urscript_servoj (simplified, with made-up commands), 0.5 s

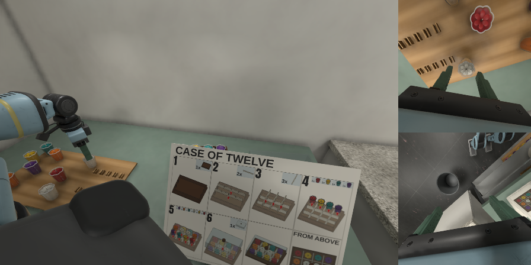R joints 119 74 -83 137 102 -98 64, 330 -303 190, 0 1 -100, 0 100 1, 110. L joints 104 113 -92 90 94 -80 -28, 218 717 87, 1 -1 -100, 7 100 -1, 55. Torso joints 445. Base. Head 42 35. Camera 157 59 525, 61 55 -57, 67 -74 0
right: servoj([2.0836, 1.2924, -1.4519, 2.3898, 1.7790, -1.7029, 1.1124])
right: rq_move(0)
left: servoj([1.8092, 1.9691, -1.6043, 1.5634, 1.6408, -1.3987, -0.4827])
left: rq_move(127)
set_torso([0.445])
set_base([0.000, 0.000, 0.0000])
set_head([0.7339, 0.6095])

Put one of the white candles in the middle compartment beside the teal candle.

left: servoj([1.8018, 1.9518, -1.6469, 1.5368, 1.6480, -1.3505, -0.4950])
set_base([0.000, 0.000, 0.0001])
